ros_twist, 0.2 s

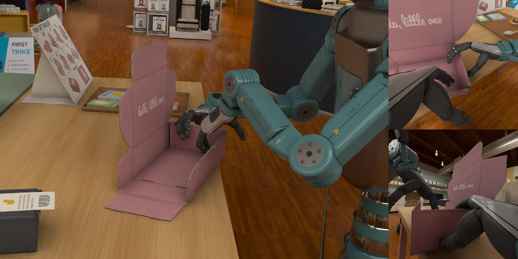R 512 -101 821, -3 83 -56, 77 38 52, 64, tips 14 8 125, 21 86 125, 4 88 126. L 439 -47 838, -41 -45 -79, -91 12 40, 84, tips 15 3 124, 21 -96 125, 4 -96 126. Base. Camera 578 1314 1310, -4 -95 -31, -100 2 6

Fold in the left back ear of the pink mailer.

right_twist: {linear: {x: -0.001, y: -0.002, z: -0.022}, angular: {x: 0.00, y: 0.00, z: 0.00}}
right_gripper: {position: 0.050}
right_thumb: {thumb_x: 0.000, thumb_y: 0.000, thumb_z: 0.000}
right_index: {index_x: 0.000, index_y: 0.000, index_z: 0.000}
right_middle: {middle_x: 0.000, middle_y: 0.000, middle_z: 0.000}
left_twist: {linear: {x: 0.000, y: 0.000, z: 0.000}, angular: {x: 0.00, y: 0.00, z: 0.00}}
left_gripper: {position: 0.084}
left_thumb: {thumb_x: 0.000, thumb_y: 0.000, thumb_z: 0.000}
left_index: {index_x: 0.000, index_y: 0.000, index_z: 0.000}
left_middle: {middle_x: 0.000, middle_y: 0.000, middle_z: 0.000}
cmd_vel: {linear: {x: 0.000, y: 0.000}, angular: {z: 0.00}}
